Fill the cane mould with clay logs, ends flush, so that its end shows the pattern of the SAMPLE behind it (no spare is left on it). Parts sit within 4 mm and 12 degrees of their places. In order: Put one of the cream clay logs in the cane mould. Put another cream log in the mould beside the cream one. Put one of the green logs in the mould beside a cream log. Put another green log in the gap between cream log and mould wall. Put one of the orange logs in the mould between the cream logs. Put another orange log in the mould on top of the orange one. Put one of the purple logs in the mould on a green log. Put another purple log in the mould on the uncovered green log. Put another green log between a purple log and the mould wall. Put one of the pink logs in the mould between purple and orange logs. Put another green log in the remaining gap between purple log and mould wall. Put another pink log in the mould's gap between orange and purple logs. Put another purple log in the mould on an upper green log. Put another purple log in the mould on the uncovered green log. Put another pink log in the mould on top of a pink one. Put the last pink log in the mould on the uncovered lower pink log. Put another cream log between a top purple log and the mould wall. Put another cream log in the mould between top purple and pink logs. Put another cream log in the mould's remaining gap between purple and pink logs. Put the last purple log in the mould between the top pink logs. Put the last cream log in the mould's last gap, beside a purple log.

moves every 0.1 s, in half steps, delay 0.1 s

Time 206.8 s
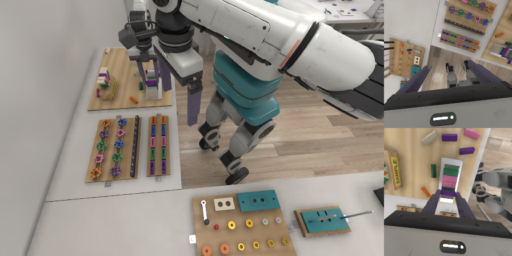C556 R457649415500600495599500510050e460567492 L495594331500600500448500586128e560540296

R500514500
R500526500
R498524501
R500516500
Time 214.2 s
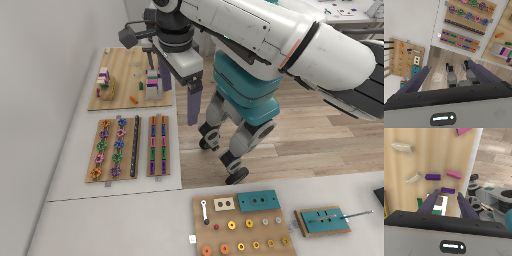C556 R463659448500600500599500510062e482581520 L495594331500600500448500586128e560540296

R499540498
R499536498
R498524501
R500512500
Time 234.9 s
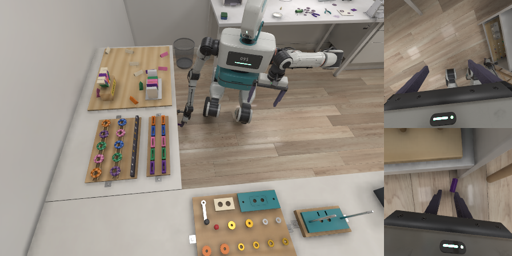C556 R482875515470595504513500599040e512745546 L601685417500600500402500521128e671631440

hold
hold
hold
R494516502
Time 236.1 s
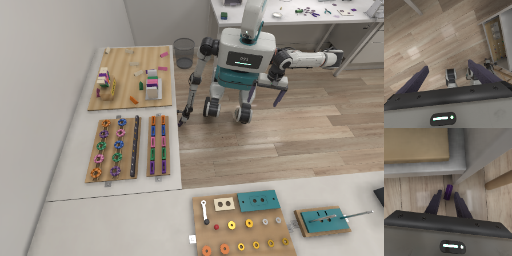C556 R478882519465594503511501599040e515747535 L601685417500600500402500521128e671631440

hold
hold
R499500503
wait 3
R500500500500498500473
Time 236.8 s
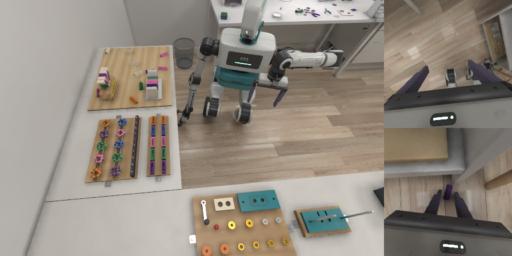C556 R478882519465594503511500599040e515747536 L601685417500600500402500521128e671631440

hold
hold
hold
hold
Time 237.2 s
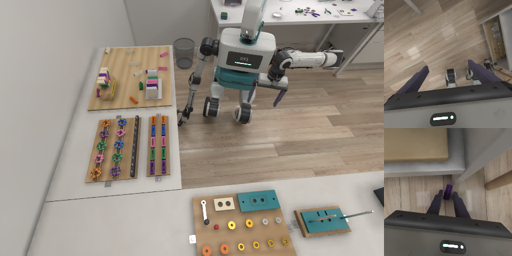C556 R478882519465594503510500599023e515747536 L601685417500600500402500521128e671631440

hold
R507500496501502497500
R517500486500506493500
R528500477499510488500
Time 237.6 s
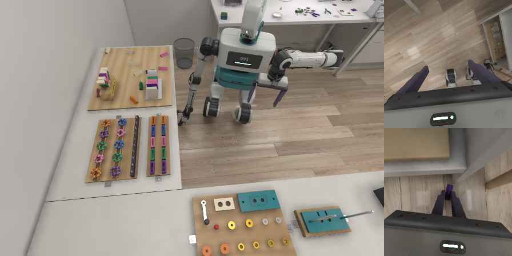C556 R478882519466594504511500599020e515747536 L601685417500600500402500521128e671631440

R536500471497512485500
R543502467497514481500
R499502498498500501500
hold
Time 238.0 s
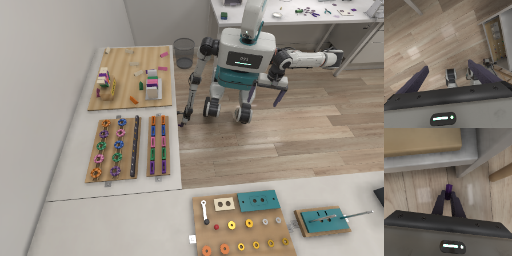C556 R483882515472596505516499599019e514747536 L601685417500600500402500521128e671631440

hold
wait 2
R500494500499500498500
R503488498
R508490494498502497500
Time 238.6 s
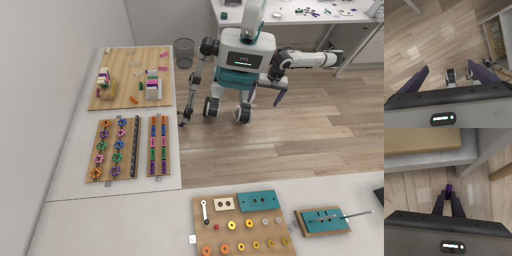C556 R483881515472596505516500599019e514747537 L601685417500600500402500521128e671631440

R516496487498506494500
R524498479497508488500
R534500472496510483500
R539502472496512483500
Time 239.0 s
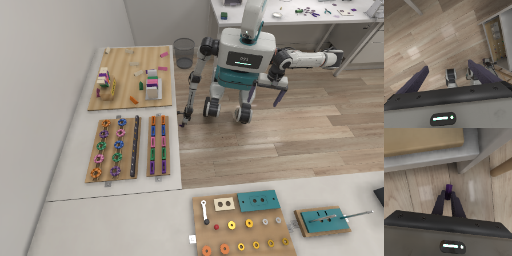C556 R487880512477597504520500598019e514746540 L601685417500600500402500521128e671631440

R539502469496512483500
R539502469495512482500
R536502471495512482500
R532502476496510486500
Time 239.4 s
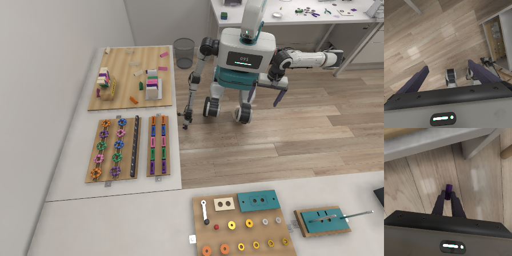C556 R495880506490600503529500596019e514747537 L601685417500600500402500521128e671631440

R527502480495508489500
R518504488497506492500
R512506492498504494500
R507506496
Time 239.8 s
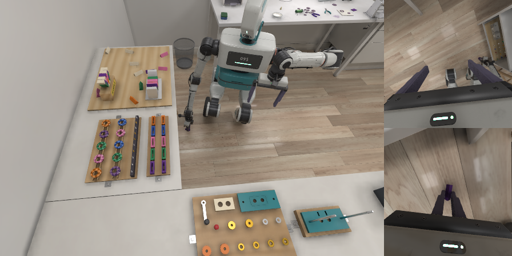C556 R501881502499600500535500594019e514747535 L601685417500600500402500521128e671631440

R502506499
R500504500
hold
hold
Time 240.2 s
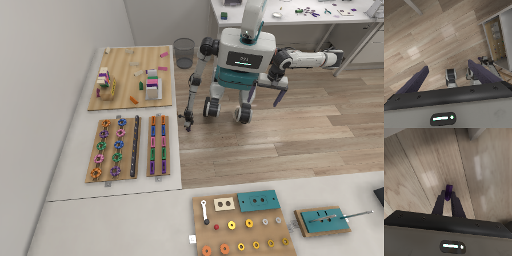C556 R502882501501600500536500593019e514747532 L601685417500600500402500521128e671631440

R500502500500500500540
R500502500500500500540
R500500500498500501540
R498500501498500501540
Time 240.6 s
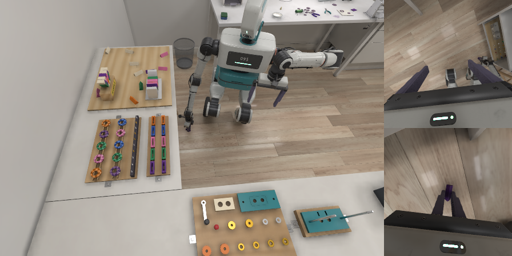C556 R502882501501600500536499593019e514747532 L601685417500600500402500521128e671631440

R498500501500500500539
hold
hold
hold
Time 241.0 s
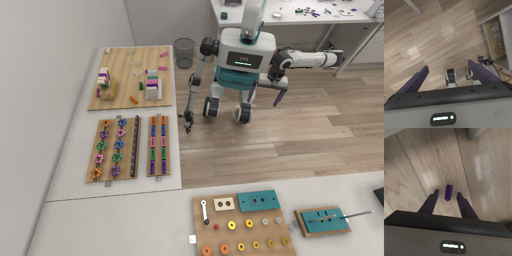C556 R502882501500600500536500593059e514747532 L601685417500600500402500521128e671631440

R500490500
R498472501
R496466501500492500500
R493472500500476500500
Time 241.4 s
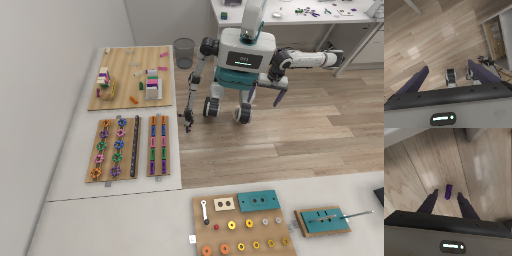C556 R502879501500600500536500593063e514747537 L601685417500600500402500521128e671631440

R491484501500466500500
R494494502500464500500
R496498501500464500500e476494497
R494500499500462500500
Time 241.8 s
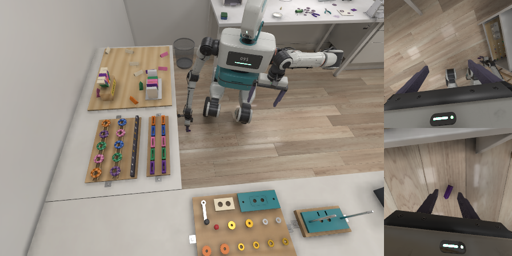C556 R500875501500600500511500599063e510745542 L601685417500600500402500521128e671631440

R496500501499464498500
R498500501499464498500
R500500500500464500500
R500500500500464500500
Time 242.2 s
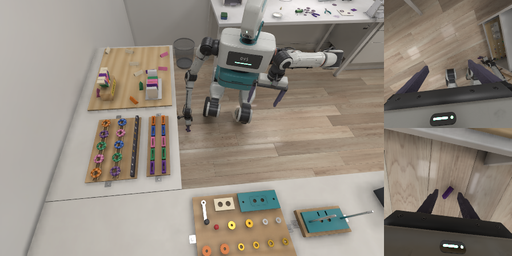C556 R499875502500600500486500599063e506744541 L601685417500600500402500521128e671631440

R501500502500464500500
R503500501500464500500
R502500499500464500500
R503500501500464500500
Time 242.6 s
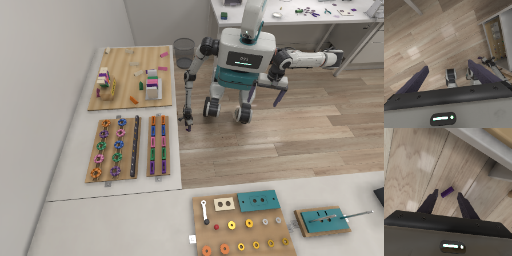C556 R500875502500600500456500590063e503743540 L601685417500600500402500521128e671631440

R504500502500464500500
R503500501500464500500
R503500501500464500500
R503500501500464500500
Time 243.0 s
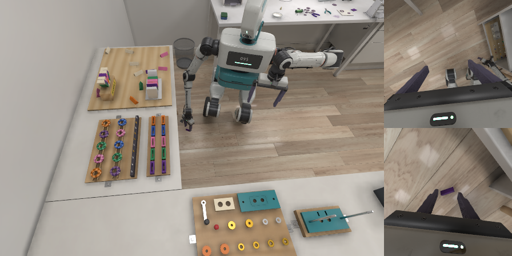C556 R500875502500600500433500574063e501742539 L601685417500600500402500521128e671631440

R503500501500464500500
R500500500500464500500
R498500501500464500500
R498500501500464500500
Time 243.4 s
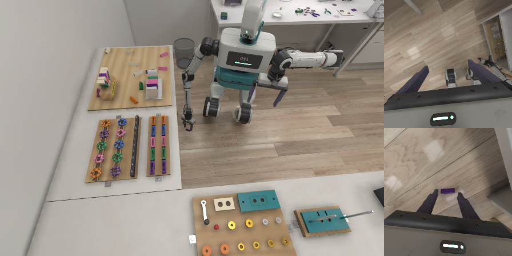C556 R500875502500600500415500553063e499742538 L601685417500600500402500521128e671631440

R500500500500472500500
R500500500
hold
hold
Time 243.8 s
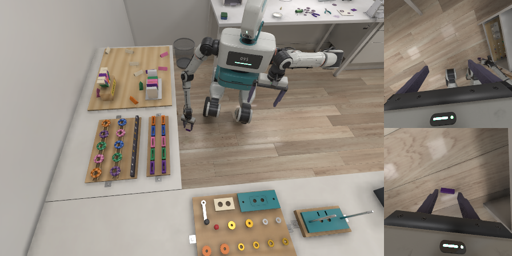C556 R500875502500600500408500538063e497741537 L601685417500600500402500521128e671631440

R502520499500498500500
R503536498500496500500
R505534497
R500522500
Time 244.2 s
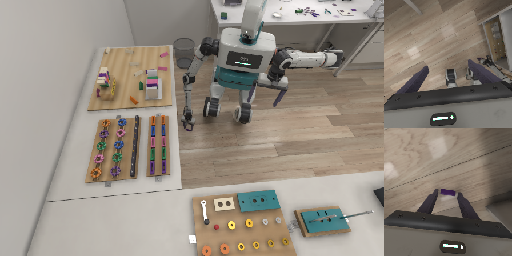C556 R501880502500600500407500537063e501743533 L601685417500600500402500521128e671631440

R500510500
hold
hold
hold
R498502501500500500480
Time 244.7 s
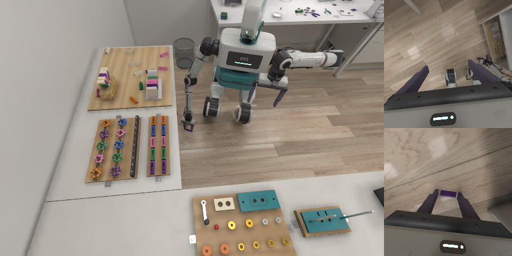C556 R501882502500600500407500537063e504744529 L601685417500600500402500521128e671631440

hold
hold
hold
hold
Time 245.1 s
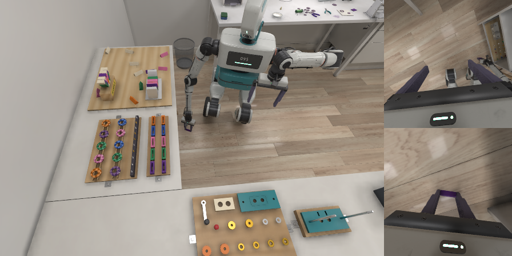C556 R501882502500600500407500537049e504745529 L601685417500600500402500521128e671631440

hold
R500494500
R500482500500500500504
R508474494
R527472482
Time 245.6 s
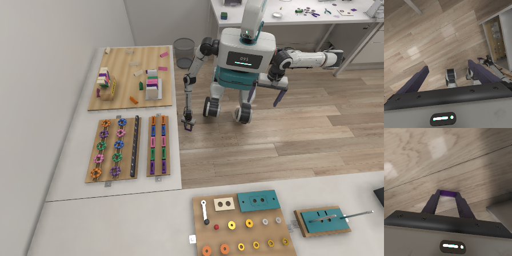C556 R501880502500600500407500537049e502744531 L601685417500600500402500521128e671631440

R530480480e490496507
hold
R503498498
hold
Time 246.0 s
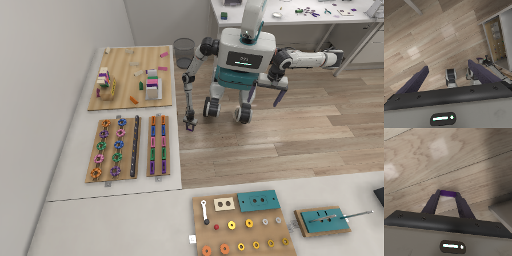C556 R505876499500600500407500537050e500742534 L601685417500600500402500521128e671631440

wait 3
R500498500 L500498500
R500494500 L500494500
R500486500e501486497 L500486500e500486500
R500480500e504478495 L500478500e500476500
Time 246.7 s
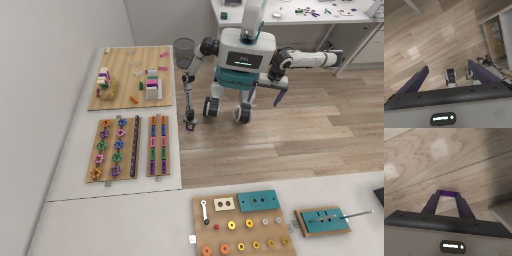C556 R505876499500600500407500537050e499742534 L601684417500600500402500521128e671630440

R500474500e504472495 L500474500e500470500
R502468499e502468499 L500468500e500468500
R500460500e498460501 L500460500e500462500
R498454501e496456505 L500454500e500458500
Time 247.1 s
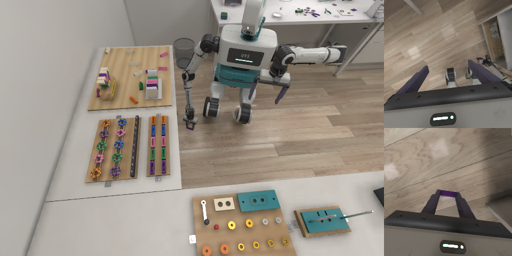C556 R505870499500600500407500537050e500736534 L601678417500600500402500521128e671624440

R500448500e494454509 L500450500e498456501
R500452500e496456505 L500452500e498456501
R498456501e498458501 L500456500e498458501
R500460500e501460497 L500460500e500458500
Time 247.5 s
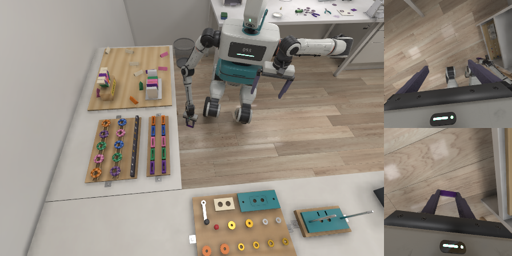C556 R505860499500600500407500537050e498726535 L601669417500600500402500521128e671615440

R500458500e500458500 L500458500e500458500
R500456500e500458500 L500458500e500458500
R500456500e500458500 L500458500e500458500
R500458500e500458500 L500458500e500458500
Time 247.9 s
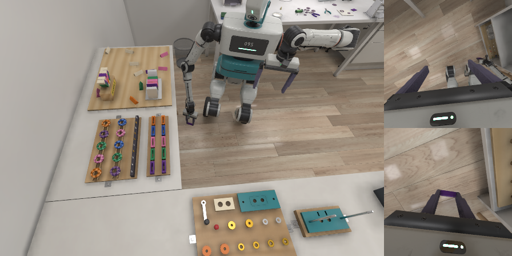C556 R505849499500600500407500537050e498716535 L601658417500600500402500521128e671605440

R500460500e501460497 L500460500e500458500
R500460500e501460497 L500458500e500458500
R502460499e502460499 L500460500e500458500
R500458500e500460500 L500458500e500458500
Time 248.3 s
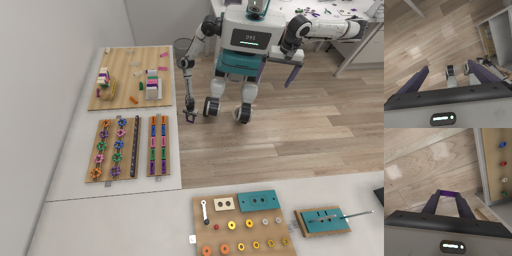C556 R505840499500600500407500537050e498707535 L601649417500600500402500521128e671596440

R500458500e500460500 L501458502e500460500
R500460500e502460499 L500460500e500460500
R501458502e500460500 L500460500e500458500
R500460500e499458498 L500460500e500458500
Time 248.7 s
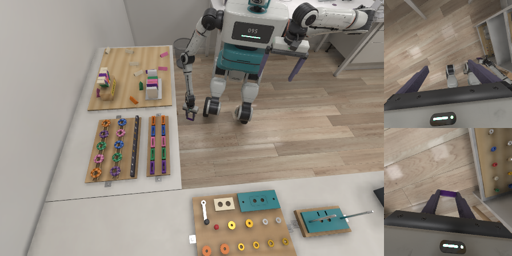C556 R505831499500600500407500537050e498698535 L601639417500600500402500521128e671587440

R498462501e501460497 L500460500e500460500
R500458500e500460500 L500458500e500460500
R500458500e502460499 L500460500e500460500
R500458500e502460499 L500458500e500458500
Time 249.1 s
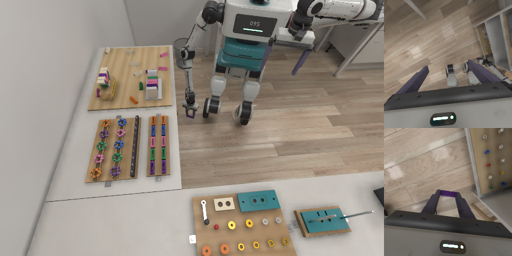C556 R505822499500600500407500537050e498689535 L601630417500600500402500521128e671577440

R502458499e500458500 L500458500e500458500
R500458500e498458501 L500456500e500458500
R498460501e501460497 L500460500e500460500
R500458500e500458500 L500458500e500458500
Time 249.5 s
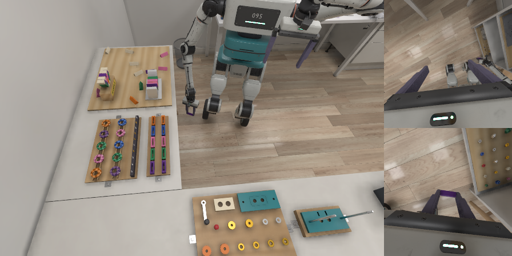C556 R505812499500600500407500537050e498680535 L601621417500600500402500521128e671568440

R502458499e502460499 L500460500e500458500
R500458500e500460500 L500458500e500458500
R500458500e500460500 L500458500e500458500
R498460501e502460499 L500460500e500458500
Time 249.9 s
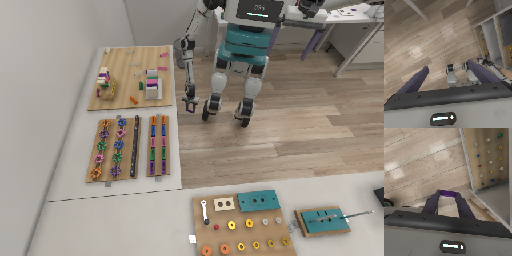C556 R505803499500600500407500537050e498670535 L601612417500600500402500521128e671559440

R500460500e501460497 L500460500e500458500
R502458499e499460498 L500460500e500460500
R500458500e500460500 L500458500e500460500
R498462501e503460498 L500462500e500460500
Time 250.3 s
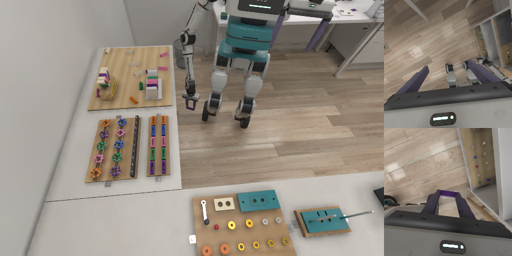C556 R505794499500600500407500537050e498661535 L601603417500600500402500521128e671550440

R500468500e506464491 L500468500e502460499
R500474500e509468489 L500474500e502466499
R500482500e506478494 L500480500e502478499
R502488499e502488499 L500488500e500488500
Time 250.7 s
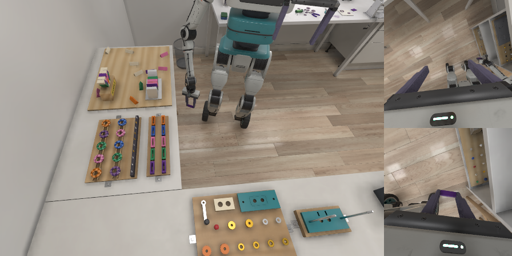C556 R505787499500600500407500537050e500653534 L601595417500600500402500521128e671541440

Re498496501
R500498500
hold
hold
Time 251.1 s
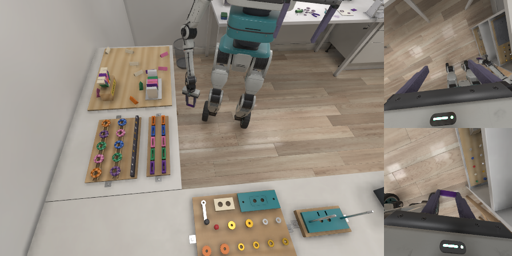C556 R505786499500600500407500537050e500651534 L601594417500600500402500521128e671540440

hold
R501498497
R501498487501496502500
R503496469499492503500
R507494445497488507500
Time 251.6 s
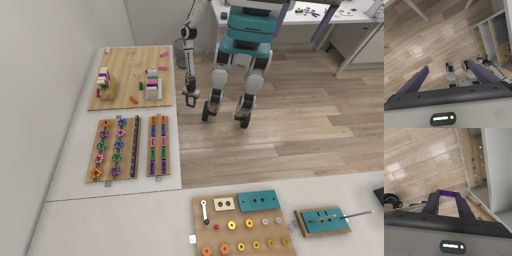C556 R505785497499600500406500535050e500652533 L601594417500600500402500521128e671540440

R510488421496482512500
R516480394496474515500
R520472371493468519500
R528464357490462521500e543510438
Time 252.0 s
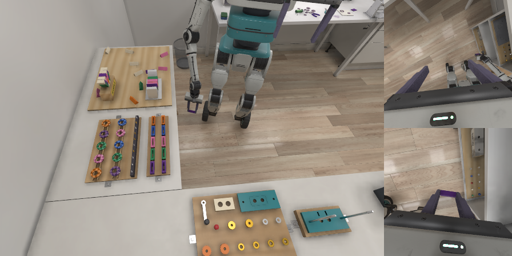C556 R508782477491599496402492519050e504653524 L601594417500600500402500521128e671540440

R536452344484456523500e552508444
R544436331479450526500e551504447
R560414309471436529500e548500449
R596370264456412531500e532494450
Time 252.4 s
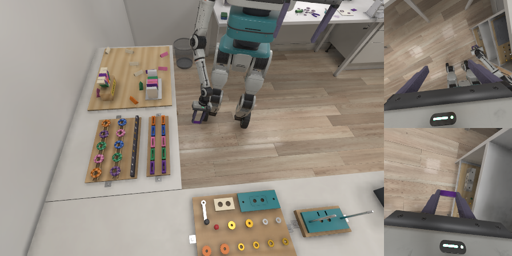C556 R518770441478595477405474485050e514655511 L601594417500600500402500521128e671540440

R633324244439392528500e495482448
R646316286437394518500e457470447
R637336349443406504500e436460447
R628354396452418493500e435454442
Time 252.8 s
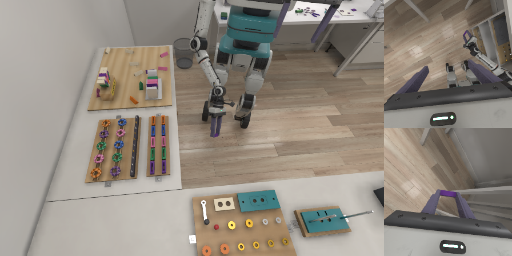C556 R546733392500571429441443443050e515651498 L601594417500600500402500521128e671540440

R617368427461428488500e449450440
R605386452468438485500e466452446
R591402471476448485500
R580414483481456486500
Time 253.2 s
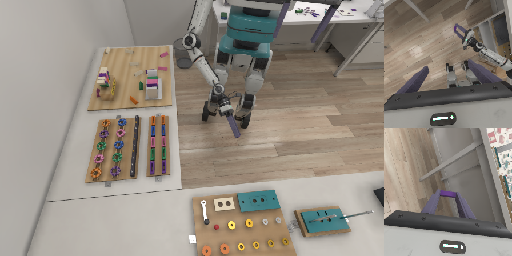C556 R571706377544547423468429438050e504641486 L601594417500600500402500521128e671540440

R568424491484462487500
R560436496487466487500
R548448500489472488500
R537460502492480491500
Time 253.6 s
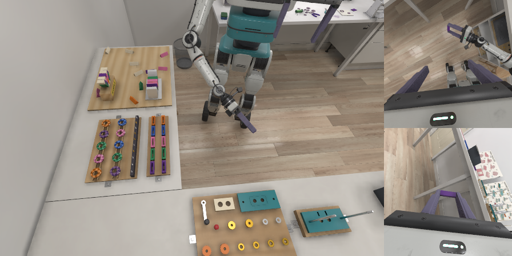C556 R586690375568533434478424439050e504634478 L601594417500600500402500521128e671540440

R528470503494486494500e512498492
R518480502497490495500e509500496
R508490502e503500498
hold
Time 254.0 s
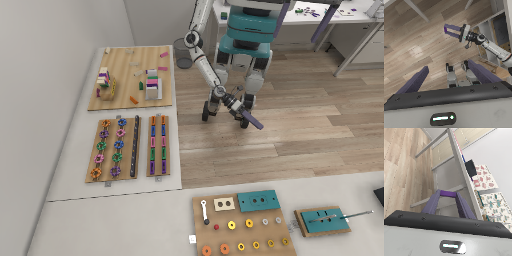C556 R591684376575528440481423440050e507633475 L601594417500600500402500521128e671540440

hold
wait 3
R500496500500498500500
R501490502501496502500
R499486503502494503500
